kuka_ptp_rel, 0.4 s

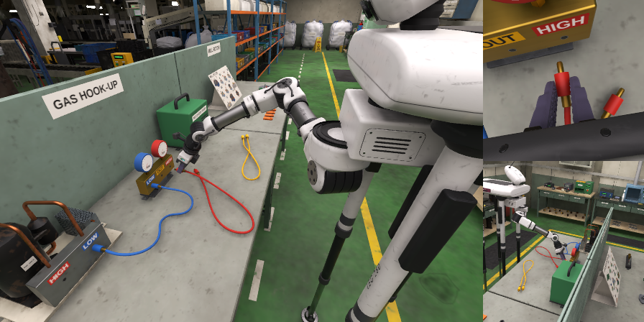R joints 71 107 -114 99 -92 38 -148, 817 -234 67, 50 0 -87, -1 -100 -1, 18. Torso joints 683. Base. Camera 346 481 637, 21 -81 -55, -97 -25 -2

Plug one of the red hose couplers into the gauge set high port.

PTP_REL {A1 -1.13, A2 -1.65, A3 0.91, A4 -4.61, A5 3.52, A6 1.09, A7 -6.21}
GRIP(0.3)
